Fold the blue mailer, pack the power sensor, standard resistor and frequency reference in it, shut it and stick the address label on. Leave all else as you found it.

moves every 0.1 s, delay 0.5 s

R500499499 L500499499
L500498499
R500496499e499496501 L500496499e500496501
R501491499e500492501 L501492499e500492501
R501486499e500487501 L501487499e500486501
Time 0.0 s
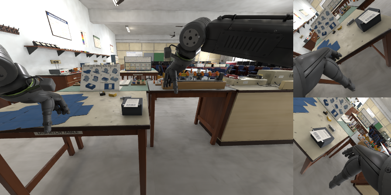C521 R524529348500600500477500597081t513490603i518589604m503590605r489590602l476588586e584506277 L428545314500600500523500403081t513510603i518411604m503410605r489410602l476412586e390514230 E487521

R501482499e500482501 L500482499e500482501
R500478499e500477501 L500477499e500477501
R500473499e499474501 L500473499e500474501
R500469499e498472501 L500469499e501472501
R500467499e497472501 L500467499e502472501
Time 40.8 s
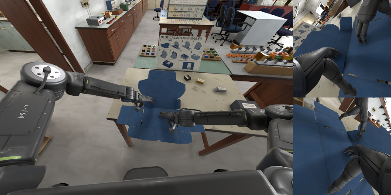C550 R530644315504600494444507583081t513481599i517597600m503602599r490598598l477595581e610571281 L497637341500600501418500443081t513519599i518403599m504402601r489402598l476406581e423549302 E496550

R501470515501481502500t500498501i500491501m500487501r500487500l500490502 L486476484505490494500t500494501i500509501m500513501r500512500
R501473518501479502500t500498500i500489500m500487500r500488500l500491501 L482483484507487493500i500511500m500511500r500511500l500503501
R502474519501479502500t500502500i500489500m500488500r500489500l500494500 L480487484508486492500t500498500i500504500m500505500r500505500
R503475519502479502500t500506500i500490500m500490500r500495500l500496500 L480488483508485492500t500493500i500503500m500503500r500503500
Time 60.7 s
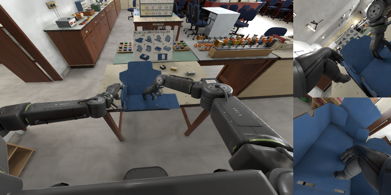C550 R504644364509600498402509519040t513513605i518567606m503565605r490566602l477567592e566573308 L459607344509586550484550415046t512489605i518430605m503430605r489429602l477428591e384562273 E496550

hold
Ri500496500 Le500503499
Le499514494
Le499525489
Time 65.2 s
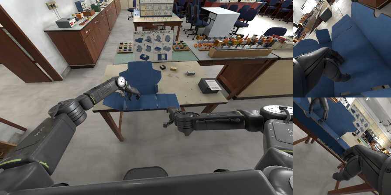C550 R535637324499599514493486599049t513508605i518570606m503570605r490571602l476572592e608574283 L475644364491600497406490467037t513487605i518437604m503437605r489434602l477432591e424583296 E496550

hold
hold
R498505515500499500500 Li500494501
R497508530500496500500 Li500494500
R495506543500493500500
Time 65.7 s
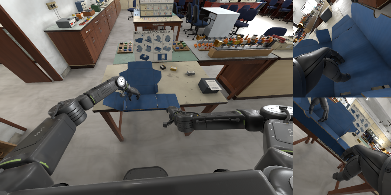C550 R535637324499599514493486599049t513508605i518570606m503570605r490571602l476572592e608574283 L475644364491600497406491466038t513487605i518437606m503434605r489434602l477432591e424583296 E496550

R491500545500489500500e490490515 Li500493500m500499501
R483495540500488500500 L498509499
R474492531500487500500
R465491515500490500500
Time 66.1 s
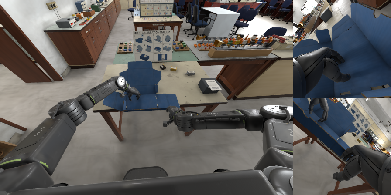C550 R534637325499599514493486599049t513508605i518570606m503570605r490571602l476572592e608574283 L475644364491600497406491466039t513487605i518437606m503434605r489434602l477432591e424583296 E496550

R462491500 Li500492501
R471493494
R484496495 Li499491501
Ri500502500 Lm499499502
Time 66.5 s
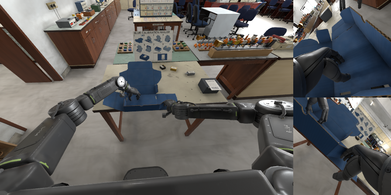C550 R532638340498599513482486597049t513508605i518569606m503570605r490571602l476572592e604572288 L475644364491600497406491467039t513487605i518437605m504434605r489434602l477432591e424583296 E496550

Li499491501
Li499490501
Ri501501499
Lm500500502
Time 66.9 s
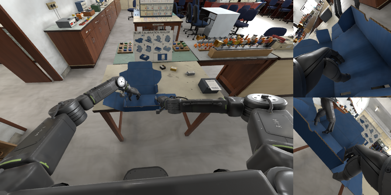C550 R521635342496599513474486596049t513508605i517569606m503570605r490571602l476572592e598572294 L475644364491600497406491467039t513487605i518437605m504434605r489434602l477432591e424583296 E496550

Li500489501
R499501501
Li500489500
hold
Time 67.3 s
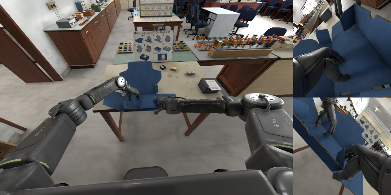C550 R519635342496599513474486596049t513508605i517570606m503570605r490571602l476572592e597572295 L475644364491600497406491467039t513487605i518437605m503434605r489434602l477432591e424583296 E496550

R500501500i500500501 Li500488500
Lm499500501
hold
hold
hold
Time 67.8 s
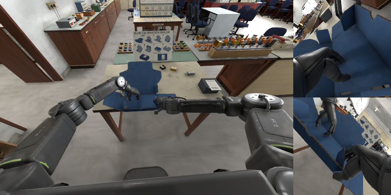C550 R519635342496599513474486596049t513508605i518570605m503570605r490571602l476572592e597572295 L475644364491600497406491467039t513487605i518436606m504434606r489434602l477432591e424583296 E496550

hold
R496501501499501500500t500505500i500495500m500494500r500495500l500494500
R492501500497501499500t500510500i500489500m500489500r500489500l500488500 Lm499501501
R490501500496502499500t500511500i500488500m500488500r500488500l500488500
R489500499495502499500t500500499i500488500m500490500r500489500l500493500
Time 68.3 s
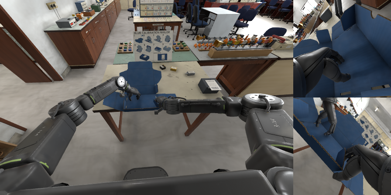C550 R519635342496599513474486596050t513508605i518571606m503570605r490571602l476572592e597573294 L475644364491600497406491467040t513487605i517435605m504434605r489434602l477432591e424583296 E496550

R489500500495502499500t501510498i500496499m500500499r500498500l501499500e487497510
R489500499495502499500t502523493i500491497m500499498
R491501499496502499500t504535487i500488495m500497497
R492501498496502499500t503529489i500487496l500501500
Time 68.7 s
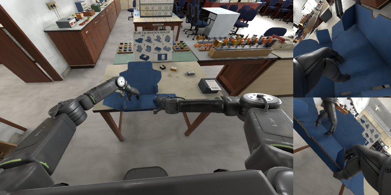C550 R518636342497599512475488596038t513513605i517565606m503563605r490564602l476564592e596573295 L475644364491600497406491467040t513487605i517435605m503434605r489434602l477432591e424583296 E496550

R492501498496502499500t503522490i499483494m500490498r500497500l500497500
R492501498495502499500t502513495i499483494m500491499r500492500l500492500
Rr500491500
R494501499t504513495i501486495m500495499r500492500l500493500
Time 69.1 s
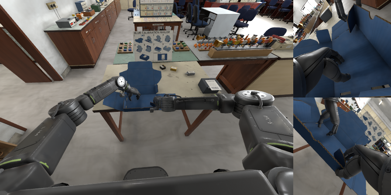C550 R515636341498600506477494597021t512524603i517557604m503558604r490559602l477561592e592572298 L475644364491600497406491467040t513487605i517435605m503434605r489434602l477432591e424583296 E496550

Rt504509497i502491498m500497500r500495500l500495500 Li501489500
Rt504504500i502495500m500500501
Rt504500501i501498500m500501501
Rt503497501i501500500m500502501
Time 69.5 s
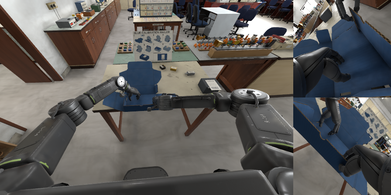C550 R513636340499600502480498598002t511536599i516552603m503550602r490557602l477558592e589572300 L475644364491600497406491467039t513487605i517435605m503435605r489434602l477432591e424583296 E496550

Rt501497501m500503501 L497509498
Rt500499500i500499500m500500501r500497500l500498500
Rt500500501i500500501m500500501 Lm499501501
Rt500500501
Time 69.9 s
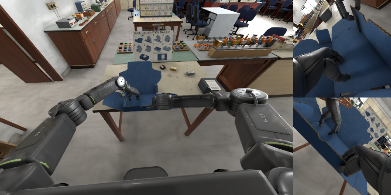C550 R512636340500600500480500598004t512532602i517550604m503548603r490549603l477550592e588572300 L475644364491600497406491467039t513487605i517436605m503435605r489434602l477432591e424583296 E496550

hold
Rl500499500 Li501490501
R500492501t500501500
R501476502l500501500
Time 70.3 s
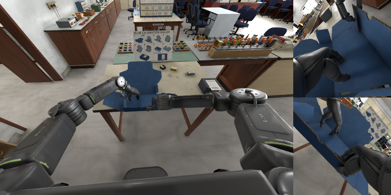C550 R512636340500600500480500598010t513528603i518550604m503550604r490547603l477549592e589572300 L475644364491600497406491467040t513487605i518434605m503434605r489434602l477432591e424583296 E496550

R504464503501501500500t500500499i500501500m500501500r500501500l500502500 Lm500501501
R510463503504501500500t500499499i500502500m500502500r500502500l500503500e513481497
R520475502509502501500t500499499i500503500m500503500r500504500l500503500e520487490
R533492501515503502500t500498500i500503500m500504500r500505500l500504500
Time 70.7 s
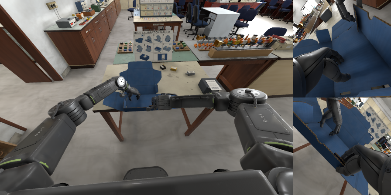C550 R512636340500600500480500598011t513526605i518551605m503549605r490546603l477547592e589572300 L475644364491600497406491467040t513487605i518434605m503434605r489434602l477432591e424583296 E496550

R544505500521504503500t500492500i500509500m500510500r500512500l500513500
R551512498524505503500t500487500i500514500m500514500r500516500l500517500 Li501491501
R553514497525505503500t500486500i500514500m500515500r500519500
R553514497526505503500l501509500e534511457 Li500491500m500501500
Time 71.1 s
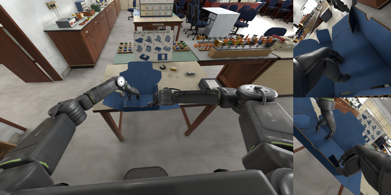C550 R514625341499600503481497598014t513525604i518552605m503551605r490547602l477549592e591568300 L475644364492600497406491467040t513487605i518434605m503435605r489434602l477432591e424583296 E496550

R553514497525505503500l501505500
R551514496525505503500m500502500l500504500
R545519497521504502500
R536525500516503502500
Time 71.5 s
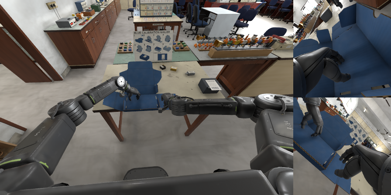C550 R529626342497596527486473595034t513516604i518563605m503562605r490560603l477564592e603569290 L475644364492600497406491467039t513487605i518435606m503435606r489434602l477432591e424583296 E496550

R525533506510502501500
R516540510e490518505
R508536510502500500500e488516509
R503523507
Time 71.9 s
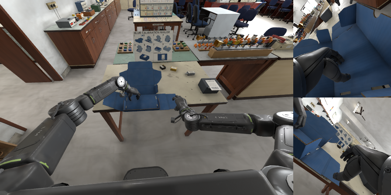C550 R547630341496584554493446584048t513509604i518569605m503570605r490570602l477571592e613573276 L475644364492600497406491466039t513487605i518435605m503435605r489434602l477432591e424583296 E496550

Li500491501
hold
hold
Li500492501m501500501
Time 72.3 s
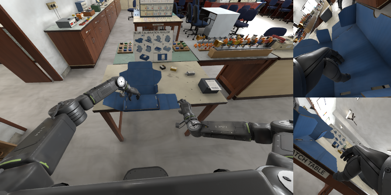C550 R556641344496577564496436577049t513509604i518570605m503570605r490570602l477572592e614577272 L475644364491600497406491466039t513487605i518435605m503435605r489434602l477432591e424583296 E496550

R499500501
R499500508
R498500515
R498500521
R497497522
R497485516499499500500
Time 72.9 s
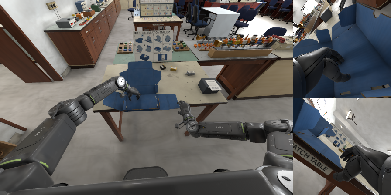C550 R556645345496577564496436577049t513509604i518570605m503570605r490570602l477572592e612580273 L475644364492600497406491466039t513487605i518434605m503435605r489434602l477432591e424583296 E496550

R496470510499497499500
R491455504498494499500e513474497 Lm500499500
R485448502497492499500e513471497
R476446501495492500500e509473500
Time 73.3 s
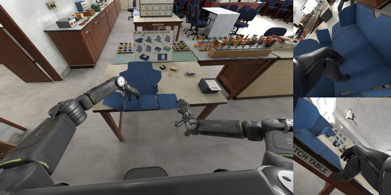C550 R556645349496577564496436577049t513509604i518570605m503570605r490570602l477572592e611580275 L475644364492600497406491466039t513487605i518435605m504435605r489434602l477432591e424583296 E496550

R469448501494491499500t500503500e504475505 Li500492501
R461452500493491499500
R455458500493491499500t499504500
R448465499493491499500
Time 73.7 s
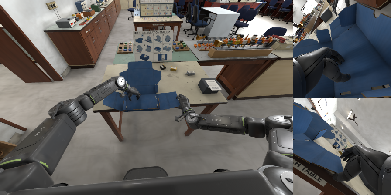C550 R555637353495578563493437577050t513507604i518570605m503570605r490570602l477572592e612576275 L475644364492600497406491466039t513487605i518435605m504435605r489434602l477432591e424583296 E496550

R445473499493492498500e477488533
R444481499495494498500t500504500e471493536
R449488497497496499500e470497533
R473495491t501503501 Li500493500
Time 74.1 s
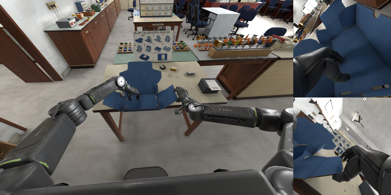C550 R545620353489582557485442580051t513507604i518570605m503570605r490570602l477572592e614567277 L475644364492600497406491466039t513487605i517435606m504435605r489434602l477432591e424583296 E496550

R500498485t502502501
R520500480t502500501 Li500493500
R526501480t502499500
R519502485t502498500
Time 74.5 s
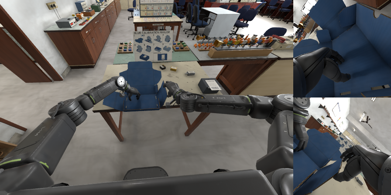C550 R527609353486586549476449582048t511509604i518570605m503570605r490570602l477572592e608563287 L475644364492600497406491466039t513487605i517435606m504435605r489434602l477432591e424583296 E496550

Li500493501
Rt500498499
Lm499500501
hold
